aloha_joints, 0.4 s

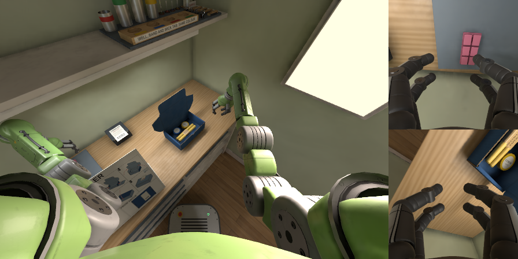R joints 1 28 54 18 47 -109 -54, 682 -159 1032, 17 20 -96, 1 98 21, 32, tips 19 -24 146, 18 24 147, -18 24 147, -18 -24 146. L joints 58 29 38 35 42 -119 -57, 394 688 998, 7 7 -100, -77 63 -1, 60, tips 19 38 146, 18 -38 146, -18 -38 147, -18 38 147. Torso joints 816. Base. Head 0 55. Camera 107 2 1652, 57 0 -82, 0 -100 0
[1.014, 0.503, 0.664, 0.613, 0.726, -2.077, -0.994, 0.47, 0.019, 0.038, 0.146, 0.018, -0.038, 0.146, -0.018, -0.038, 0.147, -0.018, 0.038, 0.147, 0.025, 0.480, 0.942, 0.306, 0.818, -1.894, -0.942, 0.25, 0.019, -0.024, 0.146, 0.018, 0.024, 0.147, -0.018, 0.024, 0.147, -0.018, -0.024, 0.146, 0.816, 0.000, 0.000, 0.000, 0.000, 0.962]

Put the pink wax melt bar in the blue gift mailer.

[1.094, 0.675, 0.402, 0.533, 0.605, -1.827, -1.232, 0.48, 0.019, 0.038, 0.146, 0.018, -0.038, 0.146, -0.018, -0.038, 0.147, -0.018, 0.039, 0.147, 0.027, 0.484, 0.937, 0.305, 0.818, -1.892, -0.944, 0.26, 0.019, -0.024, 0.147, 0.018, 0.024, 0.147, -0.018, 0.024, 0.147, -0.018, -0.023, 0.147, 0.816, 0.000, 0.000, 0.000, -0.001, 0.962]
